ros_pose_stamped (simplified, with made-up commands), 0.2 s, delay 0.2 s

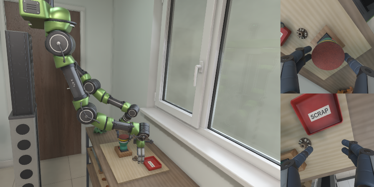R 535 -269 854, 0 0 -100, -29 -96 0, 75, tips 0 -46 145, 12 45 147, -12 46 147. L 503 -68 906, 1 -1 -100, -62 79 -1, 80, tips 0 49 145, 12 -48 147, -12 -48 146. Base. Camera 19 -1214 1526, 45 87 -22, 89 -45 6
right_pose: {position: {x: 0.5347, y: -0.2691, z: 0.8544}, orientation: {x: -0.989, y: 0.148, z: 0.000, w: 0.001}}
right_gripper: {position: 0.0749}
right_thumb: {thumb_x: 0.0000, thumb_y: -0.0464, thumb_z: 0.1452}
right_index: {index_x: 0.0115, index_y: 0.0455, index_z: 0.1471}
right_middle: {middle_x: -0.0115, middle_y: 0.0457, middle_z: 0.1469}
left_pose: {position: {x: 0.5026, y: -0.0677, z: 0.9064}, orientation: {x: -0.327, y: 0.945, z: -0.005, w: 0.004}}
left_gripper: {position: 0.0802}
left_thumb: {thumb_x: 0.0000, thumb_y: 0.0494, thumb_z: 0.1452}
left_index: {index_x: 0.0115, index_y: -0.0482, index_z: 0.1466}
left_middle: {middle_x: -0.0115, middle_y: -0.0478, middle_z: 0.1464}
base: {forward: 0.0000, left: 0.0000, turn_left: 0.000}

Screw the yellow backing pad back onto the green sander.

right_pose: {position: {x: 0.5345, y: -0.2688, z: 0.8545}, orientation: {x: -0.989, y: 0.148, z: 0.000, w: 0.001}}
right_gripper: {position: 0.0757}
right_thumb: {thumb_x: 0.0000, thumb_y: -0.0471, thumb_z: 0.1452}
right_index: {index_x: 0.0115, index_y: 0.0458, index_z: 0.1471}
right_middle: {middle_x: -0.0115, middle_y: 0.0461, middle_z: 0.1469}
left_pose: {position: {x: 0.5028, y: -0.0659, z: 0.9074}, orientation: {x: -0.767, y: 0.642, z: 0.000, w: 0.002}}
left_gripper: {position: 0.0809}
left_thumb: {thumb_x: 0.0000, thumb_y: 0.0497, thumb_z: 0.1452}
left_index: {index_x: 0.0115, index_y: -0.0490, index_z: 0.1466}
left_middle: {middle_x: -0.0115, middle_y: -0.0482, middle_z: 0.1464}
base: {forward: 0.0000, left: 0.0001, turn_left: 0.000}
